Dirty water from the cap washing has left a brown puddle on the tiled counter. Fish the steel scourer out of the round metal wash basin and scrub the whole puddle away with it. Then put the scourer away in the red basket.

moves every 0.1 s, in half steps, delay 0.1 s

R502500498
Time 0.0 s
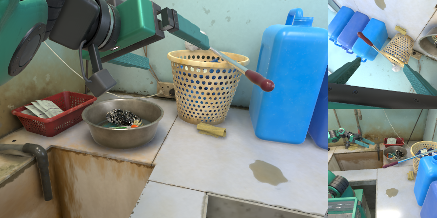C522 R508520368558529576420539545128e499497215

Re475520507
R502496500e467534503
R504496501e461544503
R502498498500500502477e463544503
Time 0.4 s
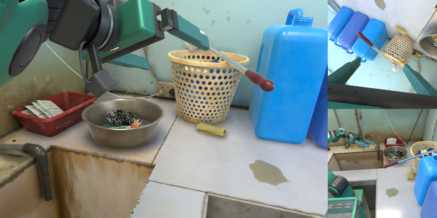C522 R508520368558529576420539546128e497500215

R503498496498502512500e481510509
R501496496496504526500
R501496496494508542500
R495498493494510554500
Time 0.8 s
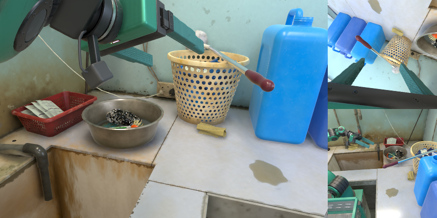C522 R508520367555537575417530547105e497500215

R495498493494510560500
R495498491494510560500
R495500493494508560500
R495500493496508560500
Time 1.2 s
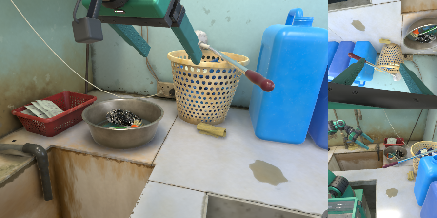C522 R506520366540561569415496552105e515479220

R498500498496508560500
R494500499496508558500
R497502504496508560500e578456535
R495506505494508560500e540478520
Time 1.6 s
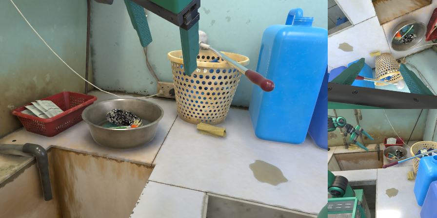C522 R504521366514575565427463558105e540464226

R496508514492510559500e515484522
R493510523490510557500e499480534
R491516535486512557500e505464563
R487518547482514556500e529446593
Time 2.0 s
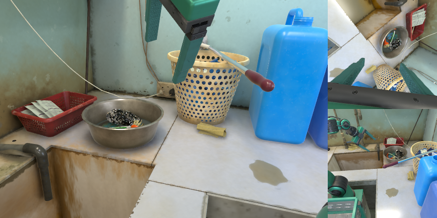C522 R502523369486578561452441565105e548460228

R483524560476518555500e541436625
R476528567473520549500
R471534579471524546500
R466536584470528544500
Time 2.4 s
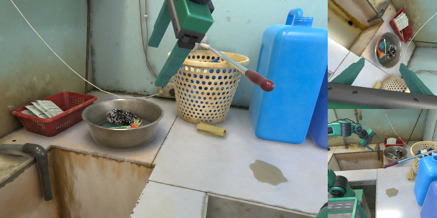C522 R497529382464578550485442580105e555450248

R463540588470532542500
R463544588472536539500
R463550590475540535500
R461554589475544531500
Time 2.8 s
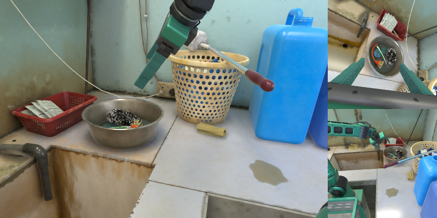C522 R489538401452576544521462590105e559443278

R461556588478548527500
R463562588481550524500
R467564580485552520500
R469570580486556516500
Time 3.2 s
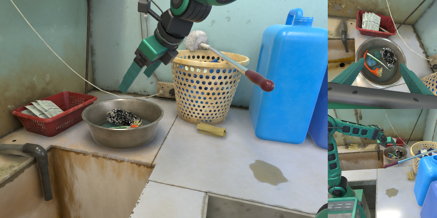C522 R481550419454575548556483581105e561444305

R470574572488558514500e466542639
R474576571488558510500
R478568557491552509500
R484554542495542505500
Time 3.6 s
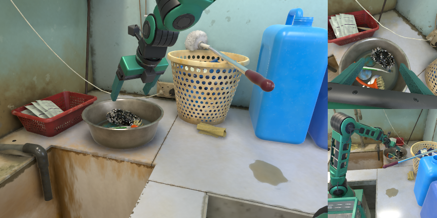C522 R474566435467576556585498553105e557451328

R495530523498526502500
R499510508500510500500
R504496501
hold
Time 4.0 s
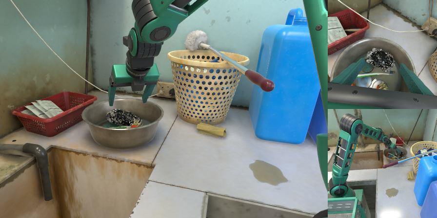C522 R473573439475577559592500539105e551456338

hold
hold
hold
R504494499
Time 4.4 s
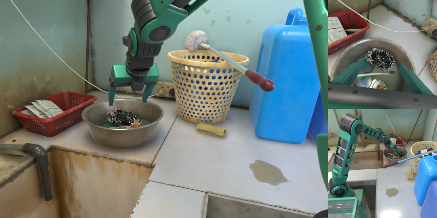C522 R473572439475577559592500539105e551456338

hold
hold
R504498501
hold
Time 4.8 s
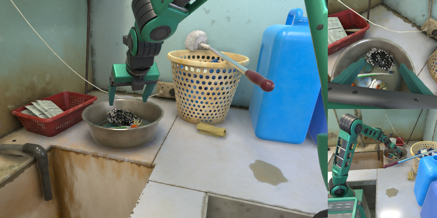C522 R473572439475577559592500539105e551456338

R501502504
R496516514
R490532525
R485546532
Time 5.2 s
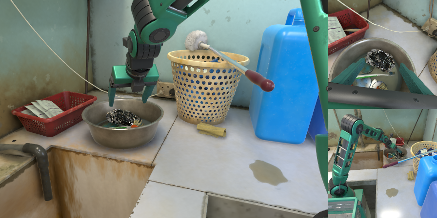C522 R472574441475577559592500539105e551457339

R483554536
R485550534
R490546529
R493538521
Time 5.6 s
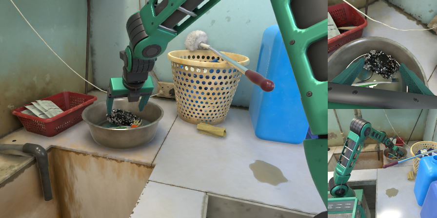C522 R468585448475577559592500539105e546464350

R496536516
R496528512e476538541
R499520508e479534535
hold
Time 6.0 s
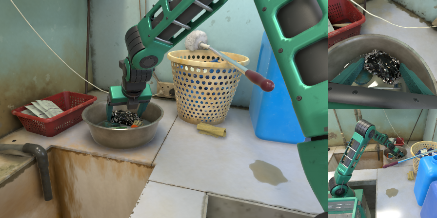C522 R467592451475577559592500539105e544469357

R502500500
hold
hold
R502498500500500500490
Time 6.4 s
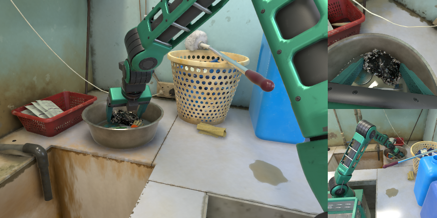C522 R467593451475577559592500539105e544470358

R502498500500500500490
R502498500500500500490
R502498500500500500490
R502498500500500500490
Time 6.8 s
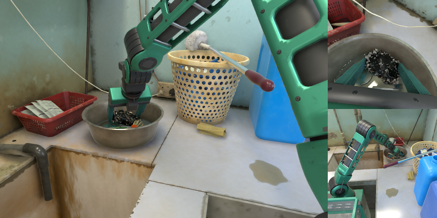C522 R467593451475577559592500539090e544470358

R502498500500500500490
R502498500500500502490
R502498500500500502490
R502498500500500500490
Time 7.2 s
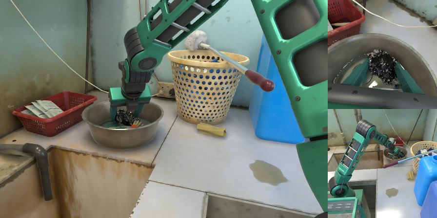C522 R467593451475577559592500539071e544470358

R502498498500500500490
R502498498500500500490
R502498500500500500490
R502500500500500500490
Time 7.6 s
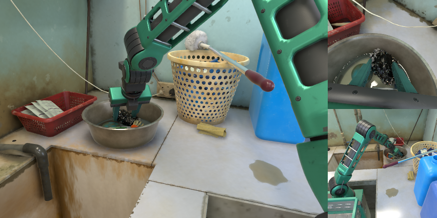C522 R467593451476577559592499539053e544470358

R502500500500500502490
R502500500500500502490
R502500500500500500490
R502500500500500500490
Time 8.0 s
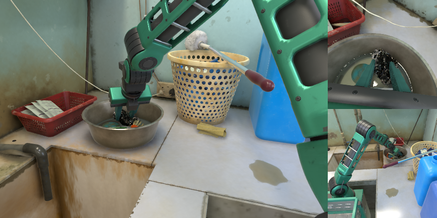C522 R467593451475577559592500539036e544470358

R502500500500500500490
R504500501500500500490
R502500500500500500490
R504500503500500502490
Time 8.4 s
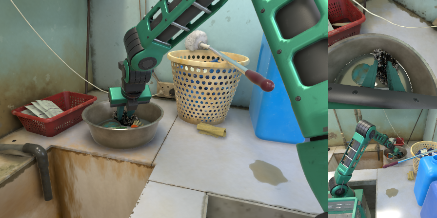C522 R467593451475576560592499539021e544470358

R502502502500500502490
R504504501500500500491
R502504500498500500492
R504502501498500500493
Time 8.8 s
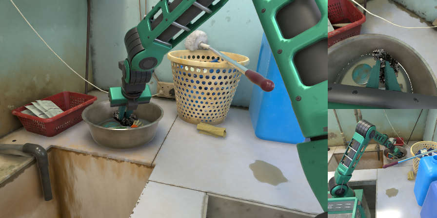C522 R467593451475576560592500539010e544470358

R504502503500500500495
R504496501500500500495
R505478497
R505454491500502500500
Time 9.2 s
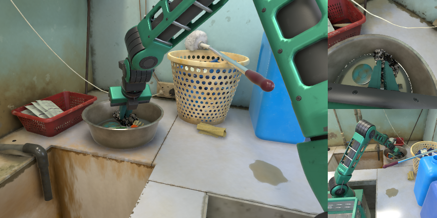C522 R467592451475576559592500539008e544470357

R509430481500504500500
R511412467502506500500
R517408454504510501500
R517414448504512501500e495468447
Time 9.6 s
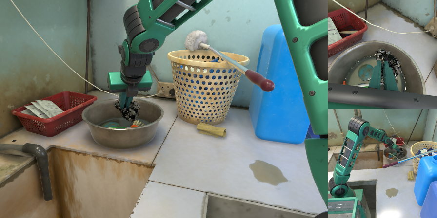C522 R468577446477576561593500536007e546462348

R517430454504512501500
R513448467502510500500
R506472483
hold
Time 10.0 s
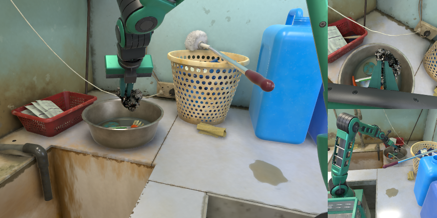C522 R471564437481575564596500529007e548454334

hold
hold
hold
R502498500502500502500
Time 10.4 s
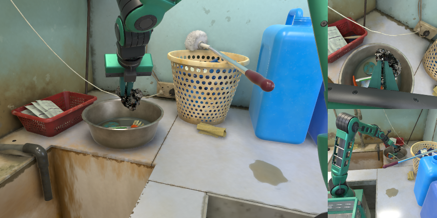C522 R471564437481575564596500529007e548454333

R508494497502504502500
R521484493502514500500
R536474487502524498500
R551470483502532498500
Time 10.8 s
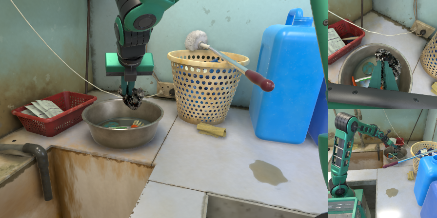C522 R473562436485574566597500522007e548454332

R561470480502538498500
R570474479504540499500
R572482478504538499500
R576486476505540497500
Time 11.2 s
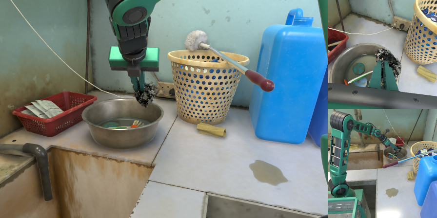C522 R486557432503572569600499496007e546451326

R576492474505540497500
R577498470504540499500e472516526
R581502467504540499500
R577506466502540498500
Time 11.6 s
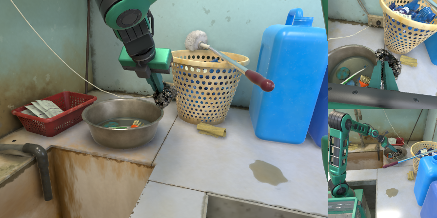C522 R501556427523570567595499468007e545451324

R578510462502540500500
R576514460502540502500
R576516460502540500500
R574520460500540500500
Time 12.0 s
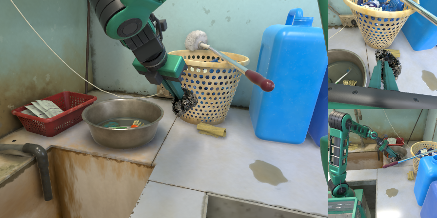C522 R517559419541569559582500443007e543451324

R572524462500540500500
R569528465500540500500e472528555
R569534467500540498500e466532558
R571538472500540498500e459532551
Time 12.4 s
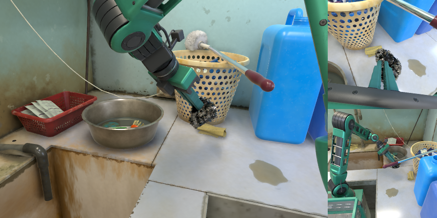C522 R531565411556569545562501422007e542453328

R568540475501538496500e453534550
R570544479501538496500e450540554
R569550481501540494500e453546564
R569552485501540494500e457554573
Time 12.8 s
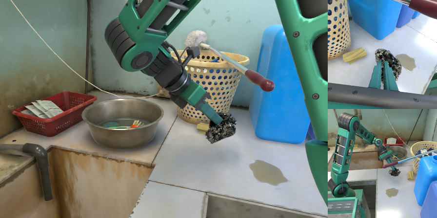C522 R546574406569567528538500407007e537457335

R568554489501536492500e454556570
R568554493501532492500e459556565
R559554498501524494500
R552550501
